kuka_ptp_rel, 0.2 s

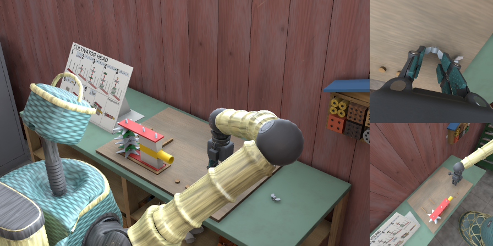R joints 144 37 39 120 -55 -64 59, 605 -176 55, -4 0 -100, -7 -100 0, 38. Torso joints 472. Camera -588 -949 1194, 67 52 -54, 60 -80 -3

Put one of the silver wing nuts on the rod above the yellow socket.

PTP_REL {A1 -6.55, A2 -3.76, A3 5.83, A4 -8.75, A5 6.77, A6 -10.74, A7 -15.42}
GRIP(35.6)
